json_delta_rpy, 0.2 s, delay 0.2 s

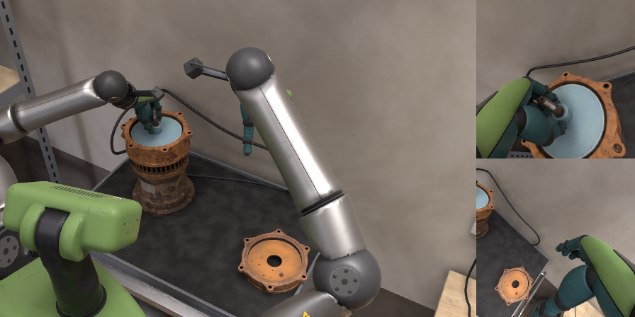R 462 0 495, 0 0 -100, 90 44 0, 96, tips 15 -12 123, 21 106 124, 4 106 125, -13 107 122, -28 104 102. L 503 407 257, 8 -8 -99, -86 -51 -3, 19, tips 16 -33 123, 21 -70 126, 4 -63 123, -12 -62 122, -27 -64 109. Camera -129 -533 1124, 53 53 -66, 71 -71 1

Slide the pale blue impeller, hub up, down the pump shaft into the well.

{"left": {"position": {"x": -0.4, "y": -0.1, "z": 0.1}, "grip": 0.04}}
